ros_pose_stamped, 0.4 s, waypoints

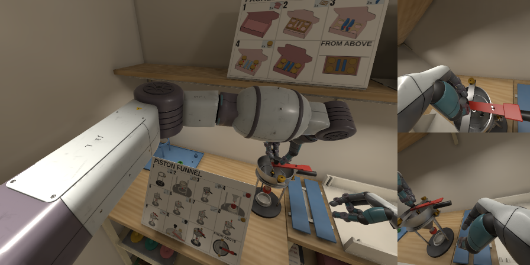R 518 -446 175, 27 71 -65, 93 -36 0, 10, tips 21 37 153, 23 80 154, 8 54 93. L 647 -258 286, 0 1 -100, -87 -49 -1, 18, tips 22 -38 153, 30 -77 154, 6 -77 154. Base. Camera 139 9 696, 85 9 -52, 10 -99 0
right_pose: {position: {x: 0.5177, y: -0.4456, z: 0.1748}, orientation: {x: -0.749, y: -0.512, z: -0.345, w: 0.239}}
right_gripper: {position: 0.0099}
right_thumb: {thumb_x: 0.0210, thumb_y: 0.0367, thumb_z: 0.1532}
right_index: {index_x: 0.0232, index_y: 0.0797, index_z: 0.1545}
right_middle: {middle_x: 0.0081, middle_y: 0.0544, middle_z: 0.0928}
left_pose: {position: {x: 0.6473, y: -0.2582, z: 0.2862}, orientation: {x: -0.863, y: 0.506, z: 0.000, w: 0.004}}
left_gripper: {position: 0.0181}
left_thumb: {thumb_x: 0.0217, thumb_y: -0.0384, thumb_z: 0.1529}
left_index: {index_x: 0.0300, index_y: -0.0767, index_z: 0.1545}
left_middle: {middle_x: 0.0058, middle_y: -0.0771, middle_z: 0.1542}
base: {forward: 0.0000, left: 0.0000, turn_left: 0.000}

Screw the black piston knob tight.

right_pose: {position: {x: 0.5174, y: -0.4458, z: 0.1747}, orientation: {x: -0.749, y: -0.512, z: -0.345, w: 0.239}}
right_gripper: {position: 0.0101}
right_thumb: {thumb_x: 0.0210, thumb_y: 0.0364, thumb_z: 0.1532}
right_index: {index_x: 0.0230, index_y: 0.0795, index_z: 0.1544}
right_middle: {middle_x: 0.0080, middle_y: 0.0545, middle_z: 0.0930}
left_pose: {position: {x: 0.6473, y: -0.2583, z: 0.2844}, orientation: {x: -0.862, y: 0.507, z: 0.000, w: 0.003}}
left_gripper: {position: 0.0031}
left_thumb: {thumb_x: 0.0226, thumb_y: -0.0525, thumb_z: 0.1489}
left_index: {index_x: 0.0299, index_y: -0.0676, index_z: 0.1513}
left_middle: {middle_x: 0.0059, middle_y: -0.0721, middle_z: 0.1522}
base: {forward: 0.0000, left: -0.0001, turn_left: 0.000}
